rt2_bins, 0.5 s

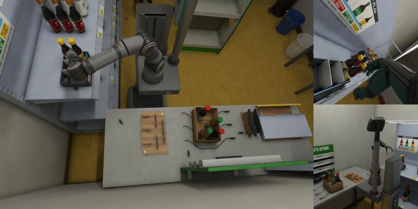R 128 -403 355, -41 1 -91, -79 -52 34, 47, tips 13 9 104, 18 69 105, 4 69 106. Base. Camera 650 -109 1098, -34 11 -93, 7 99 9

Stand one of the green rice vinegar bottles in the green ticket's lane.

0 205 184 116 127 129 198 107 128 128 128 128 128 128 128 128 128 128 128 128
